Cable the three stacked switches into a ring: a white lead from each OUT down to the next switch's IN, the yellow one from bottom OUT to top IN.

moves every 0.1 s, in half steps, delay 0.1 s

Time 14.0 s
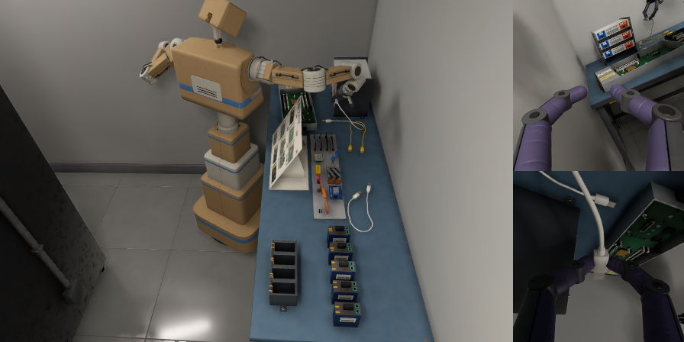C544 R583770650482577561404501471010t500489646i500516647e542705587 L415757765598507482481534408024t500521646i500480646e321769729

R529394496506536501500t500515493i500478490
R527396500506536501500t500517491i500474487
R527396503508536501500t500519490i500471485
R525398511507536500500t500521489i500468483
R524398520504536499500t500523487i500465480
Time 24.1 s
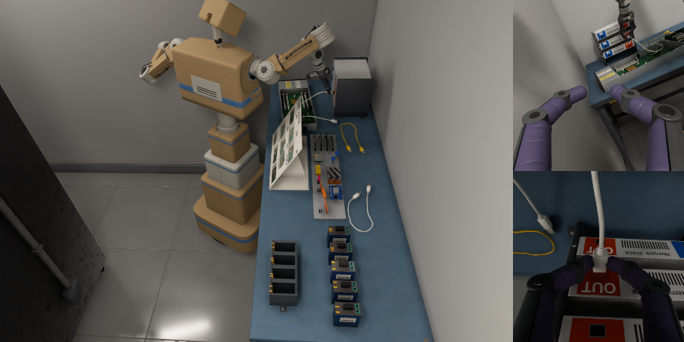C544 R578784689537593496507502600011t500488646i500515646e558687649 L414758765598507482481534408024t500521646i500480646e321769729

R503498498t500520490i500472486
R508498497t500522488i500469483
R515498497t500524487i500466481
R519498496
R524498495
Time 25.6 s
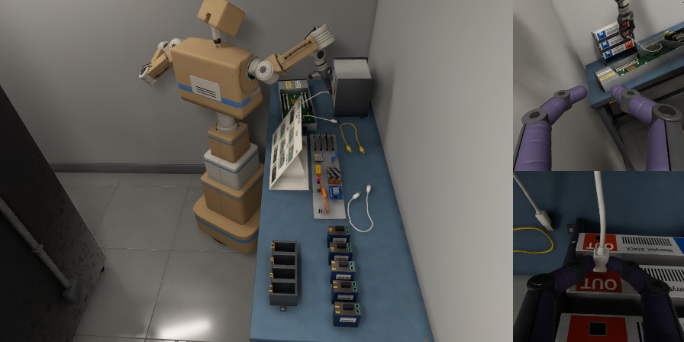C544 R580784689536593496507502600009t500489646i500515646e559688648 L414757765598507482481534408024t500521646i500480646e322769729

hold
hold
hold
hold
hold
R494496499
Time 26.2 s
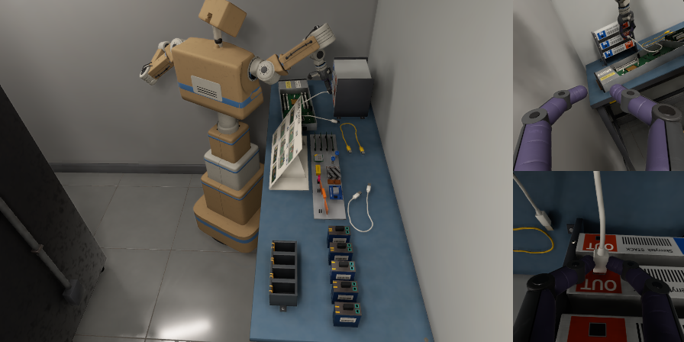C544 R580784689537593496507502600009t500489646i500515646e558688649 L415758765598507482481534408024t500521646i500480646e321769729

R492496499
R487498499
R486496498
R493496498
R503496498
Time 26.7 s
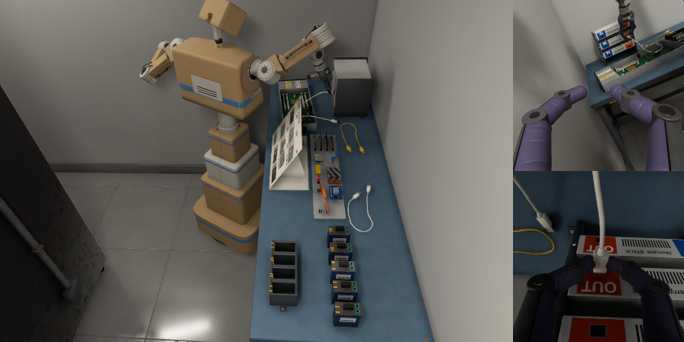C544 R579784689538593496507502600009t500489646i500515646e558687649 L415757765598507482481534408024t500521646i500480646e321769729

R510498497
R518498497t500518491i500473487
R522498496t500519490i500472486
R526498496t500521488i500469483
Rt500524487i500466481
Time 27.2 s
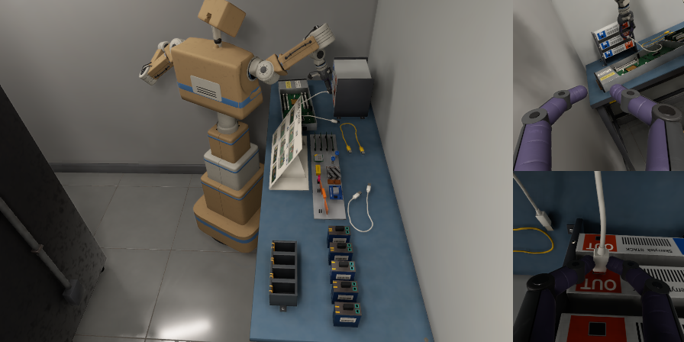C544 R580784689536593496507502600010t500489646i500515646e558688648 L414758765598507482481534408024t500521646i500480646e321769729

hold
hold
hold
R510498497t500518491i500473487
R500498497500500500500t500506498i500490497
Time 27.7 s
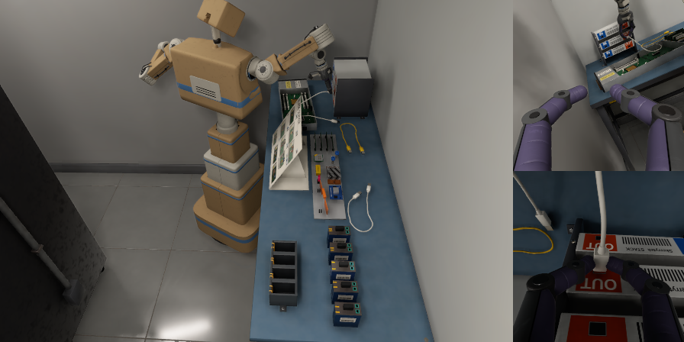C544 R580784689536593496507502600009t500489645i500515646e559688648 L414758765598507482481534408024t500521646i500480646e322769729

R500498497t500499500i500501500
R499498498t500497500i500503500
R490498500t500496500i500504500
R477500499t500493500i500505500
R471502501t500494500i500502500
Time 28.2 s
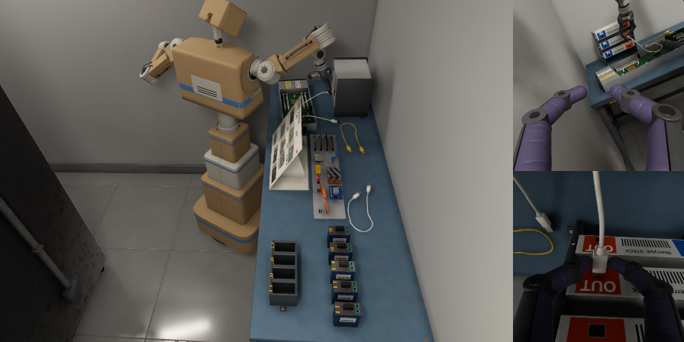C544 R579784689536593496507502600018t500484646i500519646e558688648 L415757765598507482481534408024t500521646i500480646e322769729

R473504500
R483502500
hold
hold
hold
hold
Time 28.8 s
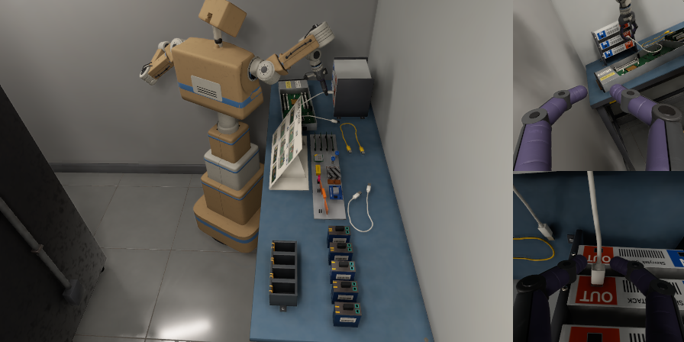C544 R574785690536593496507502600025t500479646i500521646e557687651 L415757765598507482481534408024t500521646i500480646e321769729

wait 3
R496498498t500505500i500495500
hold
Rt500505500
R503498498t500505500i500495500
Rt500505500i500495500
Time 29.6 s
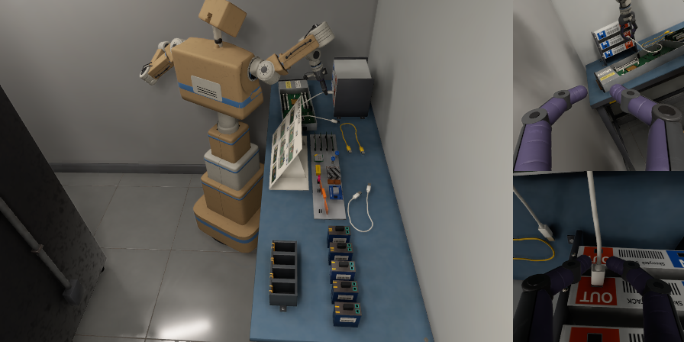C544 R574785690536593496507502600014t500485646i500516646e557687651 L415757765598507482481534408024t500521646i500480646e321769729

Rt500505500i500495500
Rt500505500i500495500
Rt500505500i500495500
Rt500501500i500495500
Rt500508497i500489496
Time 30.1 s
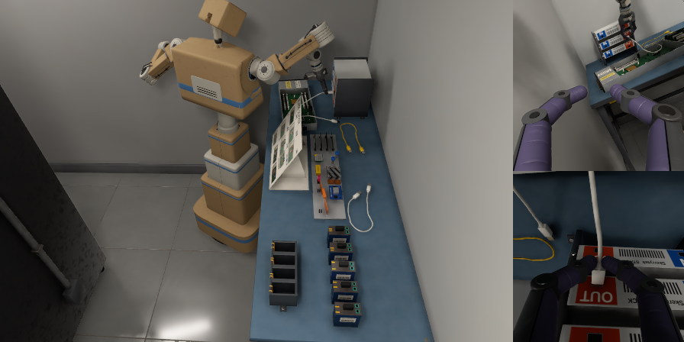C544 R574785690536593496507502600003t500491647i500510647e557687651 L415757765598507482481534408024t500521646i500480646e321769729

Rt500514494i500481491
Rt500517492i500477488
Rt500517491i500476487
R503498498t500518491
R508498497i500475486
R515498497t500519490i500473485
R519498496t500521488i500470482
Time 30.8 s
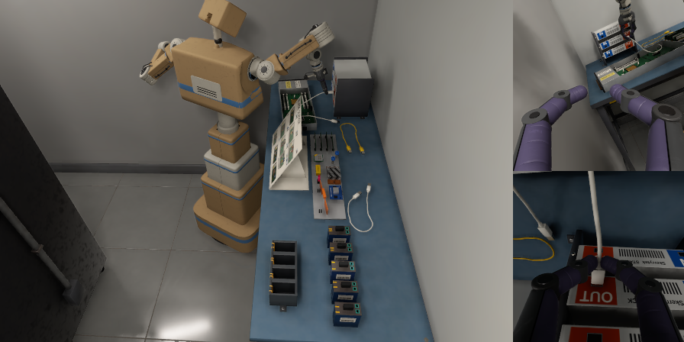C544 R575785690536593496507502600001t500492646i500509647e557687651 L414758765598507482481534408024t500521646i500480646e321769729

R522498496t500524487i500467480
R522498496t500525485i500465477
R521498495
R521500495
hold
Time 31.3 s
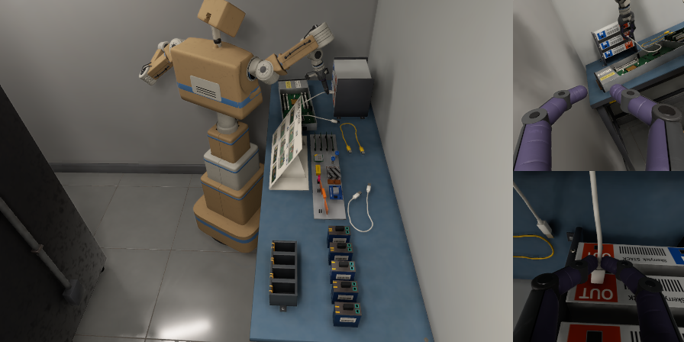C544 R576785690535594496507502600001t500492646i500509647e558688649 L414758765598507482481534408024t500521646i500480646e321769729

R516498498
hold
hold
hold
R509498499t500522487i500468480
R503498498t500509494i500484491
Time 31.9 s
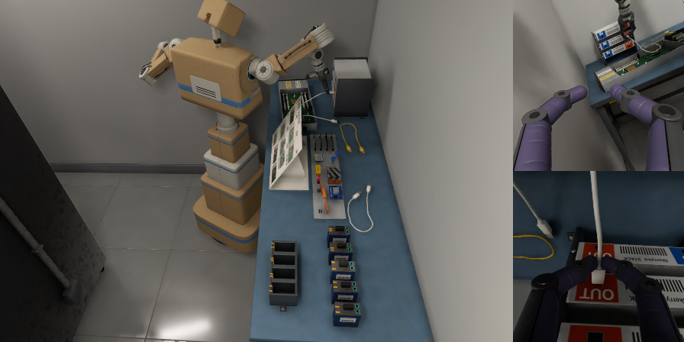C544 R576785690535594496506502600001t500492646i500509647e558688649 L414758765598507482481534408024t500521646i500480646e322769729

R503498498t500493499i500504498
R502494499t500488500i500511500 L499498496
R492480499t500487501i500513501 L490504490
R477462499t500490501i500513501 L483510483
R472446506500498500500t500497501i500504501 L472516476
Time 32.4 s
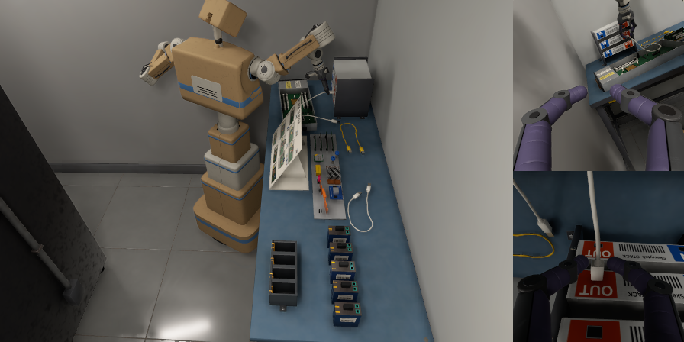C544 R576783690536593496507502600023t500479646i500519646e557687650 L414758764598507482481534408024t500521646i500480646e321769728

R477436512502490499500t500501500e481470491 L467522472
R489438515502474493500i500498500e487476475 L462528466
R503442518505456489500 L459532461
R513436521506446488500 L454536457
R517428523506446488500 L454536457
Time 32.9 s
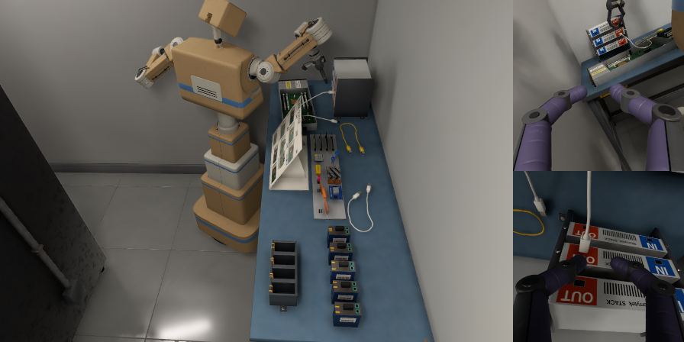C544 R573767694540591508483499599025t500479646i500521647e553680644 L404766756598507483481534408024t500521646i500480646e319767715

R519426526506446488500 L455536459
R518426529506446488500 L455534459
R519430526506450488500 L457532462
R518434524506454488500 L460530465
R514444519505460489500 L468524469
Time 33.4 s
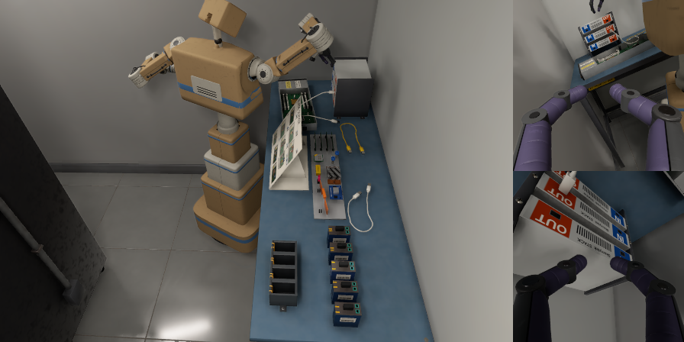C544 R578748702540586532439498579025t500479646i500521646e552679628 L391776746598507483482534408024t500521646i500480646e315759704

R512452516504466492500 L474520474e485464496
R508464511504476495500 L480514483e484464502
R508476507502484496500 L486510488e488472504
R504486505 L491504491
R500494500
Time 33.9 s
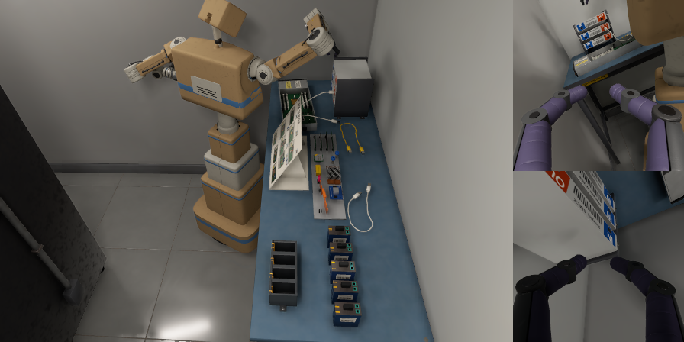C544 R581738706535583544422500562025t500479646i500521646e552681622 L386781741598507482481534408024t500521646i500480646e311750703

hold
L500498500
hold
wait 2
L502498499
hold
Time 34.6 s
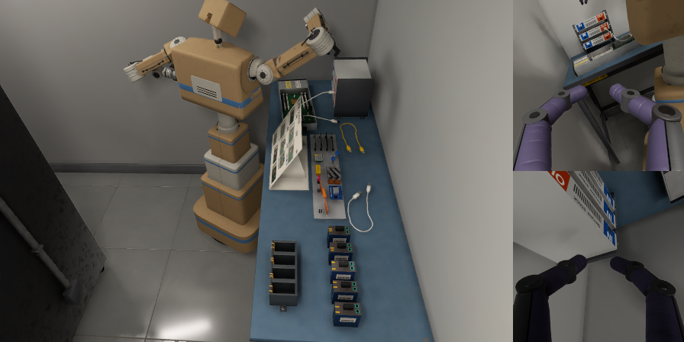C544 R580738707535583544422500562025t500479646i500521646e552681622 L386781741598507482481534408024t500521646i500480646e311750703

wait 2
B500500499
B500498494
B499495487
L500498497 B498492480
B497490473
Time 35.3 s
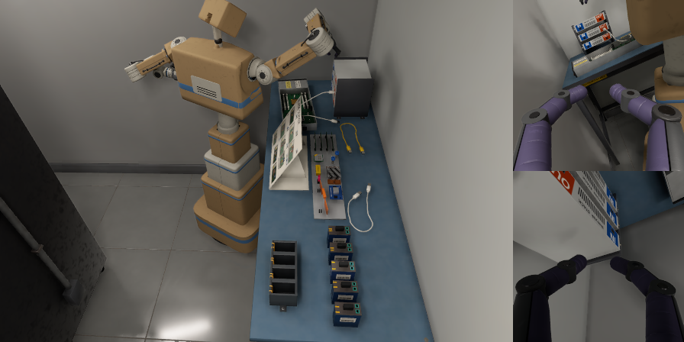C544 R581738704536583543423500564025t500479646i500521646e551681620 L388781742598507480479534408024t500521646i500480646e312750705

B497488465
B497486459
B496484454
B495481447
B494479442
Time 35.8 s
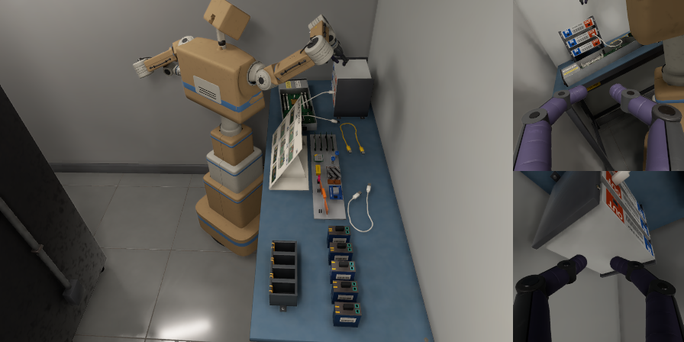C544 R589738678541583538432500573025t500479646i500521646e548681599 L402781742594507467467534412024t500521646i500480646e322750716

B494477437
B494476433
B493474427
B492474425
B492473422
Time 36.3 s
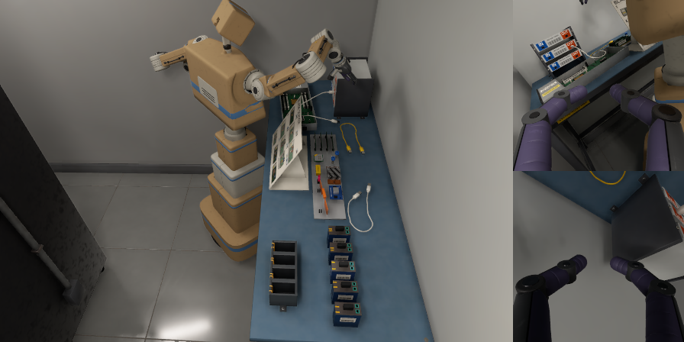C544 R593738631549583527452500588025t500479646i500521646e534681564 L427781738584507446447534423024t500521646i500480646e343750731

B492472419
B492471417
B491470416
B491469415
B491469414
